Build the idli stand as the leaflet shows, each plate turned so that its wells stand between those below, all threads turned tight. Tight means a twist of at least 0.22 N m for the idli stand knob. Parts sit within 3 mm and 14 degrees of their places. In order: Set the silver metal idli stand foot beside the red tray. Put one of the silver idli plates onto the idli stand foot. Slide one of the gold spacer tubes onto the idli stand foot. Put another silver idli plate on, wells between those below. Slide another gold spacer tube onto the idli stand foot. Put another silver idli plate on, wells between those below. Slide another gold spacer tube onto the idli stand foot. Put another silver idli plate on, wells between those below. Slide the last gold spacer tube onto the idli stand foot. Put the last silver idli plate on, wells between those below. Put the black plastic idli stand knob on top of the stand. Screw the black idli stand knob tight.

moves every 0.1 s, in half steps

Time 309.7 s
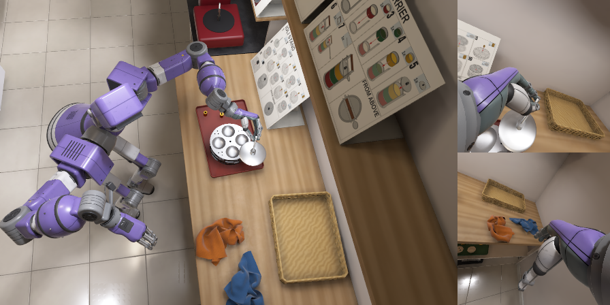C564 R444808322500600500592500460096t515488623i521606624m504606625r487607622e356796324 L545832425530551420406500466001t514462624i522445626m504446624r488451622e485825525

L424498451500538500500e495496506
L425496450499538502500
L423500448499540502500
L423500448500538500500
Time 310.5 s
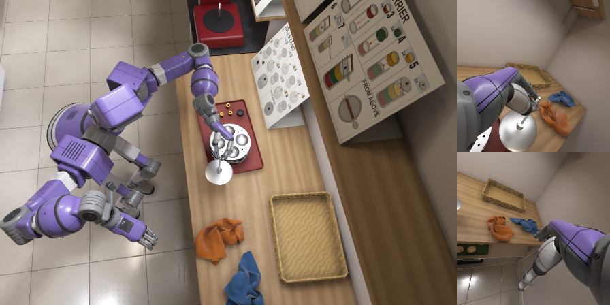C564 R444808322500600500592500460096t515488623i521606624m504606625r487607622e356796324 L510832403482552416402500522001t514462624i522445626m504446624r488451622e488825521

L440498460499530502500t505486495i498512496m500502500e514496478
L456498471499520502500e511498481
L479500485500510500500e506496490
Le501496498
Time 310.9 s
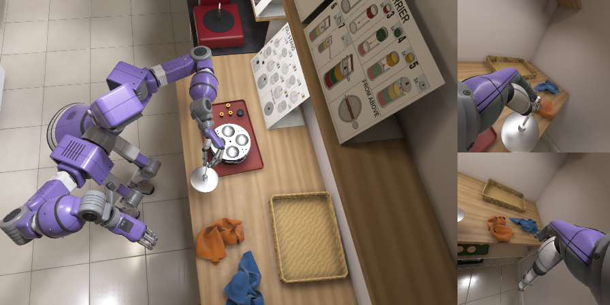C564 R444808322500600500592500460096t515488623i521606624m504606625r487607622e356796324 L499832396468552420407500537001t514462624i520445626m504447625r488451622e490824517

hold
hold
hold
hold
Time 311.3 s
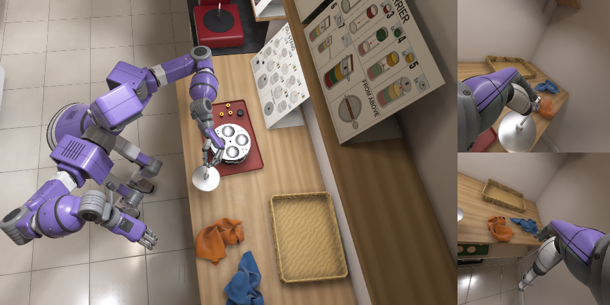C564 R444808322500600500592500460096t515488623i521606624m504606625r487607622e356795324 L500832396468552421407500537001t514462624i520445626m504446625r488451622e490824517

B500501502
B499505506
B498509513
B497514520
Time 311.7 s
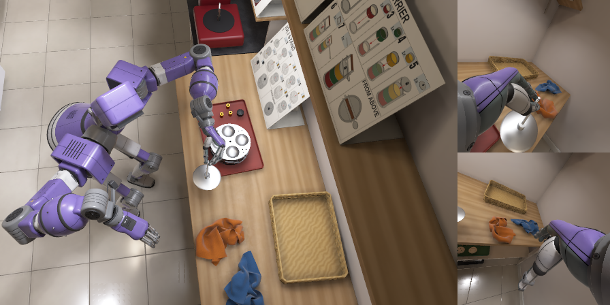C564 R446808325500600500592500462096t515488623i521606624m504606625r487607622e358795325 L501832400470552420407500536001t514462624i520445626m504446625r488451622e489824521

B496519528
B495523534
B495526539
B494529542
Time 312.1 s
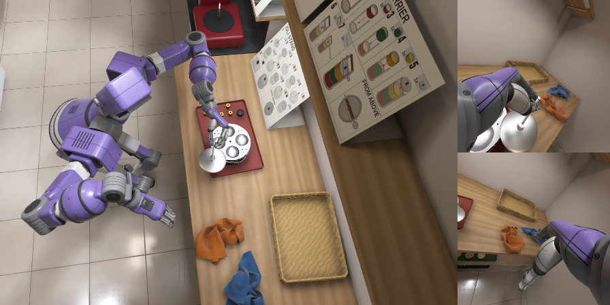C564 R459808342500600500596500471096t515488623i521606624m504606625r487607622e372795333 L506832422478552417403500526001t514462624i520445626m504446625r488451622e483824541

B493532547
B492534551
L499498504 B492535552
B491537554
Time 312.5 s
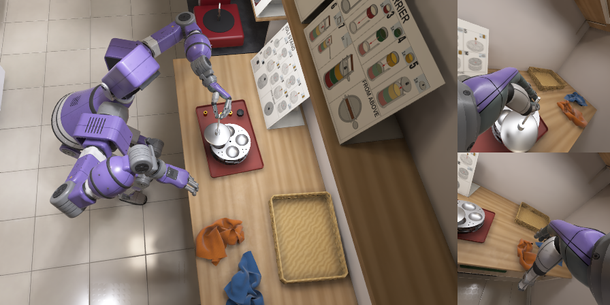C564 R477808370500600500599500486096t515488623i521606624m504606625r487607622e391795348 L511832456491552415401500511001t514462624i520445626m504446625r488451622e469824570

B491536554
B492536554
B492535553
B492533549
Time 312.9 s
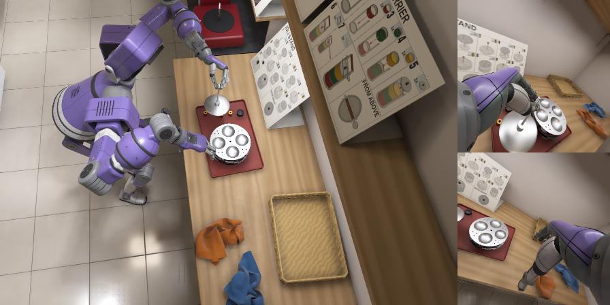C564 R490808402500600500600500502096t515488623i521606624m504606625r487607622e409795367 L509832493505551414400500495001t514462624i520445626m504446625r488451622e450824599

B493531546
B494529543
B495525537
B496521531
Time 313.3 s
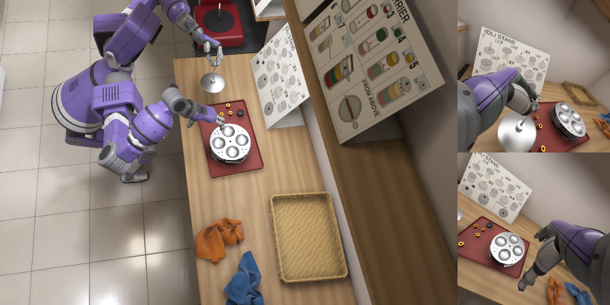C564 R496808430500600500599500515096t515488623i521606624m504606625r487607622e421795384 L504832522516551416402500482001t514462624i520445626m504447625r488451622e431824619

B496517526
B497513520
B498509513
hold
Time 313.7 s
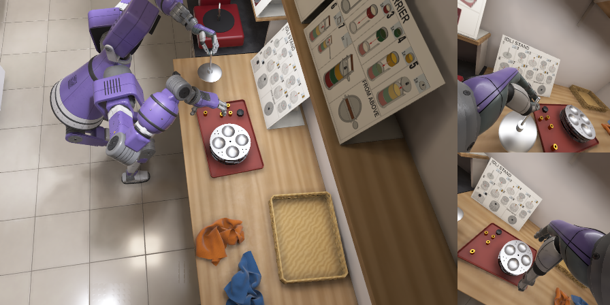C564 R498808443500600500598500522096t515488623i521606624m504606625r487607622e426795392 L500831535521551417403500476001t514462624i520445626m504447625r488451622e421824628

hold
hold
hold
hold
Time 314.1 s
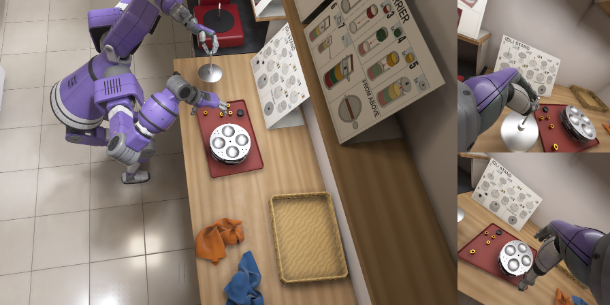C564 R498808442500600500598500522096t515488623i521606624m504606625r487607622e426795392 L500832535521552417403500476001t514462624i520445626m504446625r488451622e421824628

hold
hold
hold
hold
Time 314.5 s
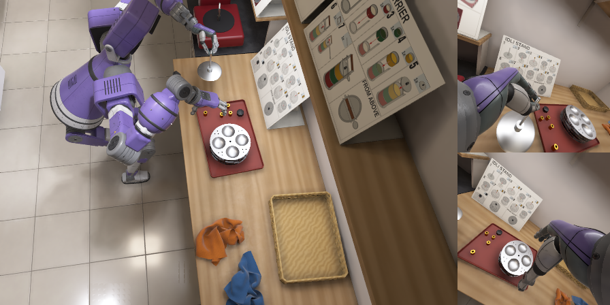C564 R498808442500600500598500522096t515488623i521606624m504606625r487607622e426795392 L500832535521552417403500476001t514462624i520445626m504447625r488451622e421824628

hold
L497518495500502500500
L493540489500504500500
L490564484500508500500
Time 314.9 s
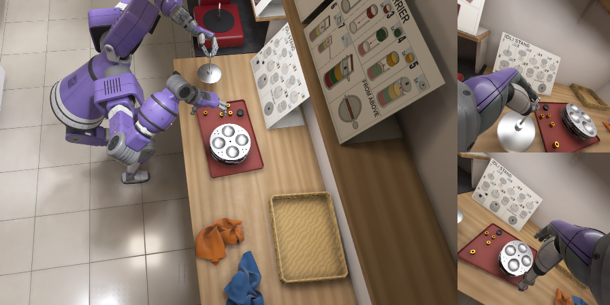C564 R498808442500600500598500522096t515488623i521606624m504606625r487607622e426795392 L499836534520552417403500477001t514462624i520445626m504446625r488451622e421826628

L488578480500510500500
L490572481500508500500
L493548486498506499500
L495526493e498510499
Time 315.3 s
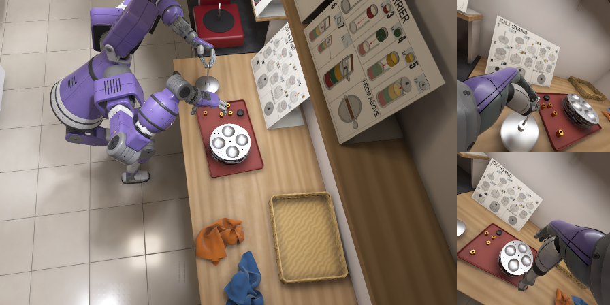C564 R498808442500600500598500522096t515488623i521606624m504606625r487607622e426795392 L497850530515551416401500483001t514462624i520445626m504447625r488451622e422834627

Le500496500
hold
hold
hold
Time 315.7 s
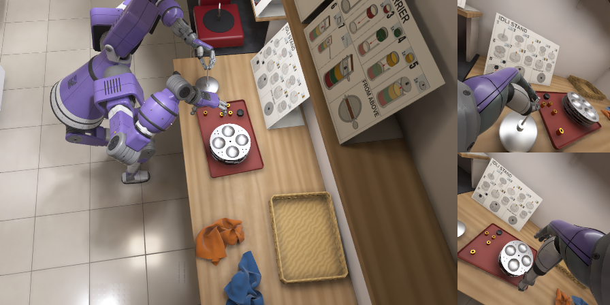C564 R498808443500600500598500522096t515488623i521606624m504606625r487607622e426795392 L497852530515551415401501483001t514462624i520445626m504447625r488451622e422834627

hold
hold
L500514500500500503500
L500526500t504487496i500513495m501500500
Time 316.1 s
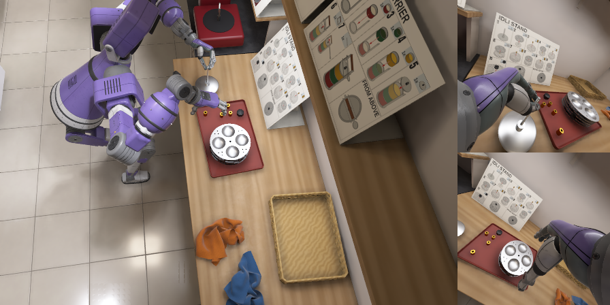C564 R498808442500600500598500522096t515488623i521606624m504606625r487607622e426795392 L497853530514552416401500483001t514462624i520445626m504447625r488451622e422834627

L500528500
L500520500t503490497i500510496
Lt501496499i499503499m499500500
L499504502t499500500i499499500m499500500r500499500
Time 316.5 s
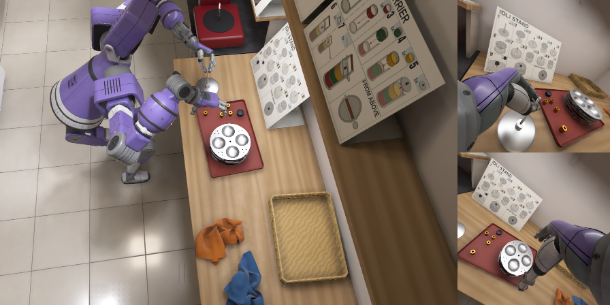C564 R498808442500600500598500522096t515488623i521606624m504606625r487607622e426795392 L497857530514551415401500483002t515462624i521445626m504446625r488451622e421837627

Lt499501500i499499500m499499500r500498500
Lt500502500i499498500m500498500r500497500
Lt500502500i500498500m500497500r500497500
Lt500505499i500494499m500494500r500493500
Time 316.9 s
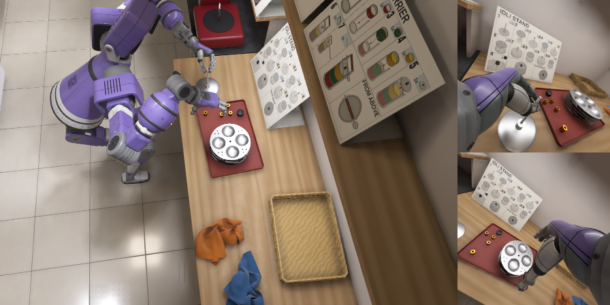C564 R498808442500600500598500522096t515488623i521606624m504606625r487607622e426795392 L497857530514552416401499483006t515465625i520442627m504444625r488448622e421837627

Lt500509500i500490499m500490500r500489500
Lt500507500i501492499r500492499
Lr500490500
hold
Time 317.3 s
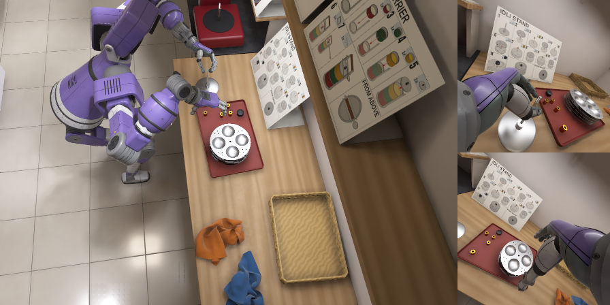C564 R498808442500600500598500522096t515488623i521606624m504606625r487607622e426795392 L497857530514552416401499483023t514472624i521433625m504434625r488438621e421837627

hold
Li500501500
hold
hold
L498488509t500505500i500495500m500494500r500495500
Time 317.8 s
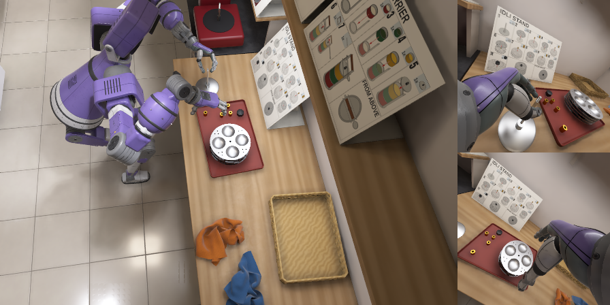C564 R498808442500600500598500522096t515488623i521606624m504606625r487607622e426795392 L497857530514552416401499483024t515473624i521434625m504434625r488433622e421837627

L496474520t500511500i500489500m500489500r500489500
L494460532t500515500i500484500m500484500r500485500
L493452536t501517500i500483500m500483500r500483500
L494456532t501517500i500484500m501484500r500484500
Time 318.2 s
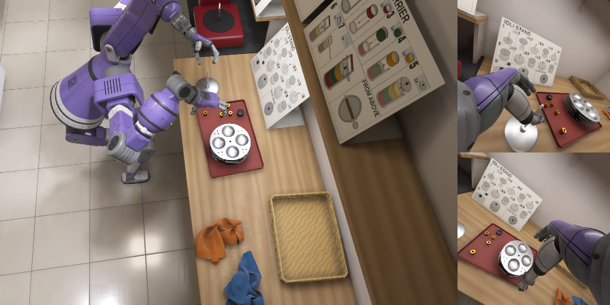C564 R498808443500600500598500522096t515488623i521606624m504606625r487607622e426795392 L496848537514552416401499483060t515490625i521415626m504415625r488415622e416831630

L495468525
L498482514m500495500
hold
hold
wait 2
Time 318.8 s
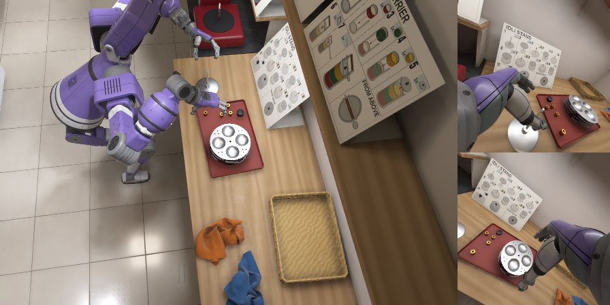C564 R498808442500600500598500522096t515488623i521606624m504606625r487607622e426795392 L495845540514552416401499483076t515499625i521408626m504408625r488407622e413828631

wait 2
Li500499500m500501500
Lt500503500i499496500m500513497r500507499
Lt500507500i497491500m501535482r500526492
Lt500511499i495489499m502542463r502550466
Lt500510498i496492498m502532455r503543450
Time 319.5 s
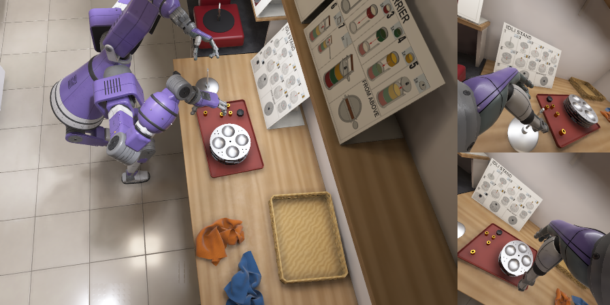C564 R498808442500600500598500522096t515488623i521606624m504606625r487607622e426795392 L495845540514552416401499483071t515506624i518398625m505442607r488438611e413828631

hold
hold
Lm500501496r500501493
Lr500500495
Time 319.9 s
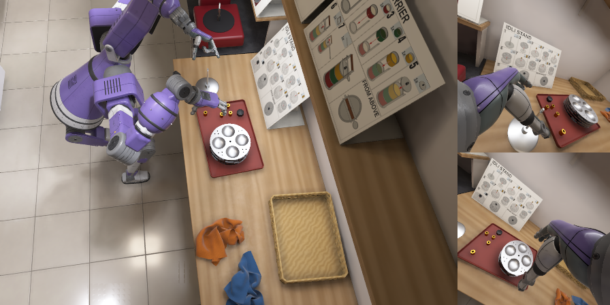C564 R498808442500600500598500522096t515488623i521606624m504606625r487607622e426795392 L495845540514552416401499483071t515512623i516397625m506456575r490461570e413828631

Lm500500499
Lr500499498
Rm500497500
Ri498500500m500480498r500487501
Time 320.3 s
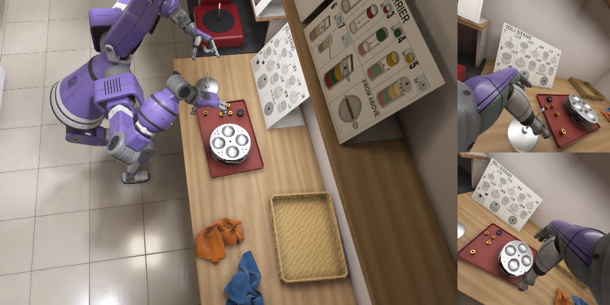C564 R498808442500600500598500522096t515488623i521606624m504604625r487606622e426795392 L495845540514552416401499483071t515512623i516396625m506456575r490460566e413828631

Ri496500500m500453483r500460494
Ri495500500m502444459r502439468
Rm503461454r503449451
Ri498500500m502485467r503476453
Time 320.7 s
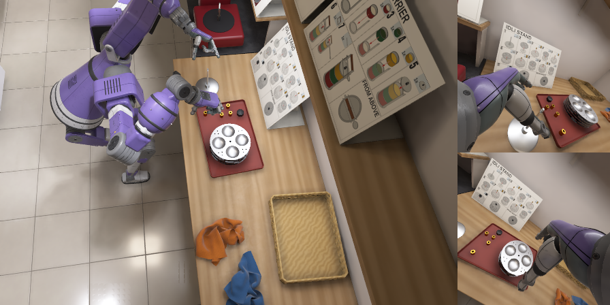C564 R498808442500600500598500522071t515488623i516604624m506545582r490541583e426795392 L495845540514552416401499483071t515512623i516396624m506456575r490460566e413828631

hold
hold
hold
Rr500500499
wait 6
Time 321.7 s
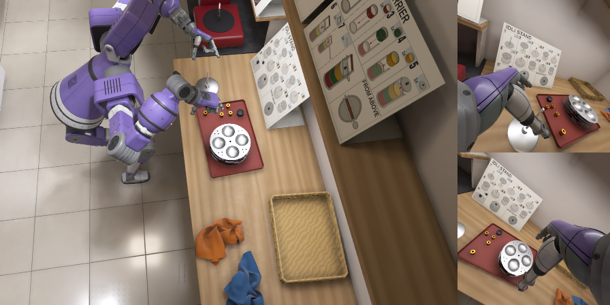C564 R498808442500600500598500522072t515488623i516605624m506544575r490540566e426795392 L495845540514552416401499483071t515512623i516396624m506456575r490460566e413828631

R508514494503502500500t500503501i500497501 L507504480506500500500t500491502i499503501
R516532484504502501500t500509502i500492502 L516508456513502500500t500489502i499509501e552494481
R528550474507502501500t500511501i500489501 L527514431519502503500i500511501e583490463
R534564469509504502500t500506500i500493500 L534518413526502504500t500494500i500504500e607488444
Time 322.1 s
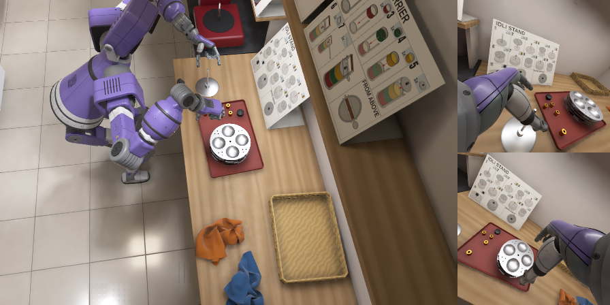C564 R502816439499600505598500520057t515497625i516595626m506544575r490540566e428802390 L499848529512560421401500485055t515502625i515407626m506456575r490460566e424827627

R538572464510506503500t500503500i500496500 L537518403529502503500t500496500i500502500e616486425
R538572464512506502500 L537518400529502503500t500499500i499500500m500500499e610478413
R538572464510504501500t500502500i500497500m500500499r500500499 L537518398529502503500t500499500i500501500e601474405
R538572464510504501500i500498500m500499500r499500500 L537520400529502503500t499498500e590470393
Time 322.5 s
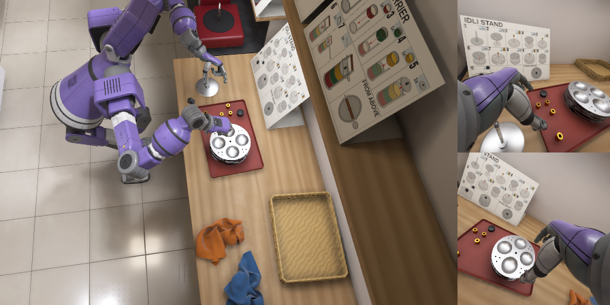C564 R511832431498599513599500516054t515499625i516592625m506544574r490540566e432819388 L507852507508576436401500487053t515499625i515407626m506456574r490460566e448823608

R537570466510506501500 L536518402529502503500r500500499
R537572466509506502500t500501500i500499500m500500499r500500499 L536520399529502503500t499500500m500500501r500500501
R537572466509504502500i499500500m500501500r501500500 L536520402527502502500t500499500m500501500r499500500e552476376
R538572464510506501500 L537520400529504503500m500500499r500500499e540472369
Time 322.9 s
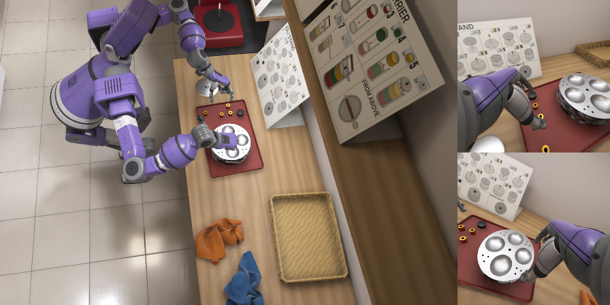C564 R519847424497598520599501513052t515500624i515592625m506544574r490540565e434833389 L515857487505588454401500489051t515498624i515407626m506457574r490460566e462817582

R538572464510506501500t500501500m500500501r500500501 L537520400529504503500m501500500r500500499
R537568466508506499500 L534520403527502502500m500500499
R528554474508504499500 L526516425521502500500t500501500i500501500m500500501r500500501
R520540483506502500500 L520512446514502499500
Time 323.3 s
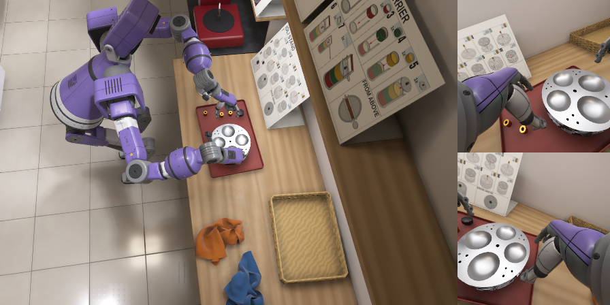C564 R526861417497596527600500509052t515501624i515592625m506544575r490540566e435841390 L521862468502596471400500492051t515498624i515407626m506457574r490460565e466815553

R511518493 L512506473507500498500
hold
R500498500
hold
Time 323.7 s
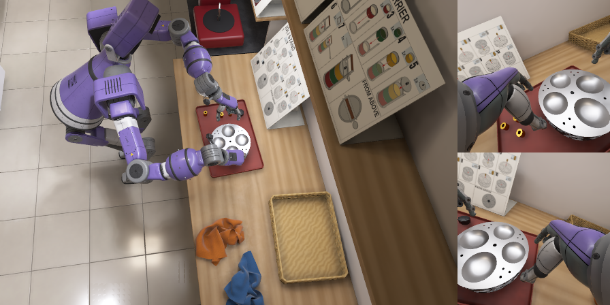C564 R527862417498596527600500509052t515501624i515592625m506544575r490540566e435842390 L522862467503596472400501491051t515498624i515408626m506456574r490460566e466816548

hold
R500500500
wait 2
R500514503 L501514498
R502530504 L503528497
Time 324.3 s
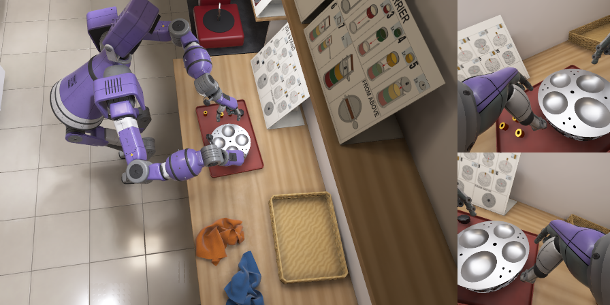C564 R527864417498596527600500509052t515501624i515592625m506544575r490540566e435843391 L522864466503596472400501491051t515498624i515408626m506456574r490460566e466816548

R502538504 L503536497e504536495
R501536508 L501538496500500503500e502536494
R501524511 L502526491
R500512513t499502500i500498500 L502512486t500498500i500501500
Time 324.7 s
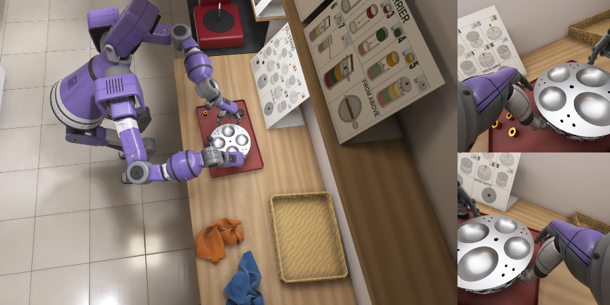C564 R527870419498596527600500509051t515501624i515592625m506544575r490540566e434847391 L523870465502596472400499492051t515498624i515408626m506456574r490460566e466822546

R498504512t499505500i500496500 L500502487t500496500i500503500
R498500509i501495500 L501500493t500496500i500503500
Rt501500500i501500500m500500499r500500499 Lt501499500i500499500
R500500503i501500500 Li500499500m500500499r500500499
Rm500500498
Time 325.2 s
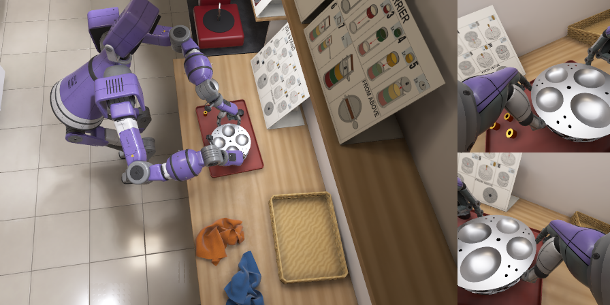C564 R527871421498596527600500509050t514502624i514591625m506544574r490540565e434847391 L523871464502596473400499491050t513497624i514408625m506456574r490460565e466823544

Rr500500499 Lm500500498
R499496502 L500496497
R499484504 L499484502
R501470511 L496468507
R500460531502498501500 L494460526498496499500
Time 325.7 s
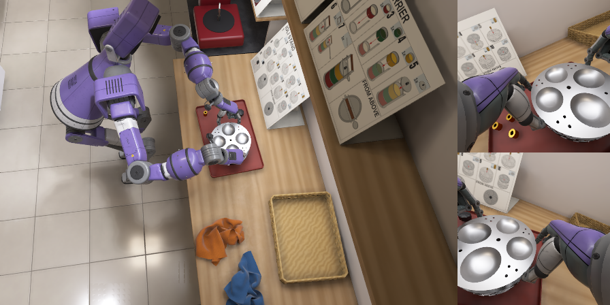C564 R527868421498596527600500509050t514502624i514591625m506544573r490540565e435845391 L523867465502596473400500491050t513497624i514407625m506456572r490460565e466821545

R499460551502494501500 L491460548500494500500
R499462572500492500500 L489462569500492500500e501472567
R500462587501490498500 L486464582500492500500e497470581
R501462595501490498500 L485462589500490500500i501501500r500500499e493470583
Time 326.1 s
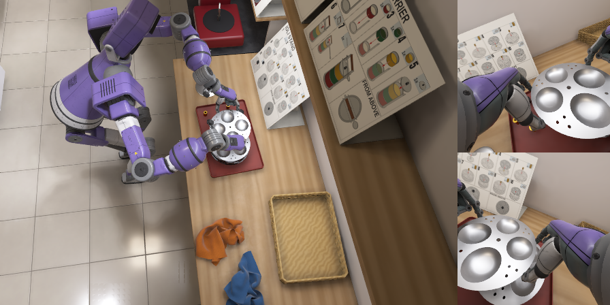C564 R527859436496596527599500514050t513502624i514591625m506544573r490540565e441842393 L521859479504596473401501486050t513497624i514407625m506456572r490460565e466815559

R499466594500490500500 L485462589499490502500
R499464594500490500500 L485460589499490502500
R501464595500490500500 L483462588502490501500
R502466591500490500500 L484464584502490501500
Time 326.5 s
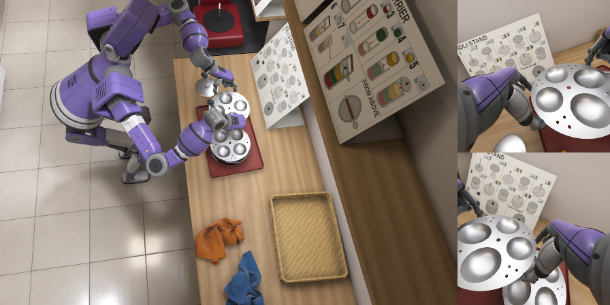C564 R527851456494596526598500521050t513502624i514591625m506544573r490540565e454846402 L518851498506596473402500478050t513497624i514408625m506456572r490460564e463812577

R501468582503490500500e536504528 L487468578500492500500e476480563
R500474565503492500500e543500539 L490474562500494500500
R498482546500494500500 L492480540500496500500
R499492523 L496490520
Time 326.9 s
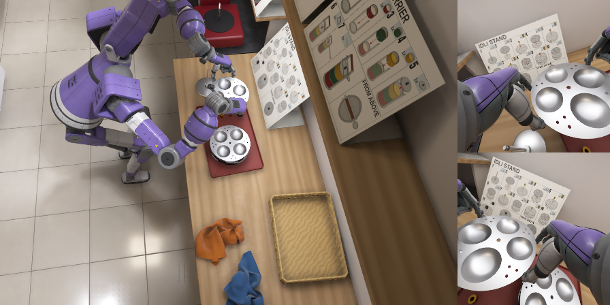C564 R527846470493596527596500527050t513502624i514591625m506544573r490540565e464846410 L516846512508596473404501473050t513497624i514408625m506456572r490460564e459809588

R499498507
hold
hold
hold
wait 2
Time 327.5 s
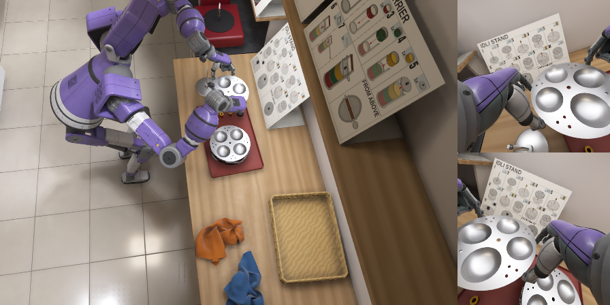C564 R527845471493596526596500527050t513502624i514591625m506544573r490540565e465846411 L515846513508596474404500473050t513497624i514408625m506456572r490460564e458809588

R489502517 L488498514
R476502537 L476498535
R462500560 L461498559
R452500575 L451500574e454500573
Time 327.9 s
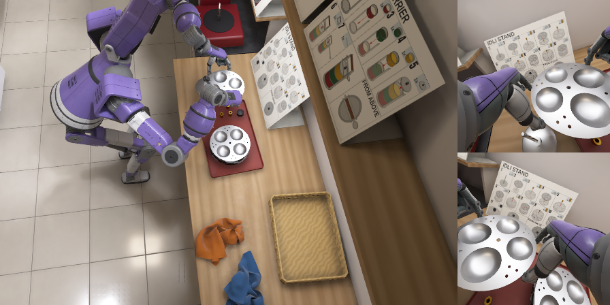C564 R521845481493596526596500527050t513502624i514591625m506544573r490540565e466847413 L509846522508596473404501473050t513497624i514408625m506456572r490460564e454810596

R446502583 L446500580e444502578
R445500584 L444498581e438508576
R445500584 L443500583500500503500e430510577
R446502583e532496548 L446502580e426510569
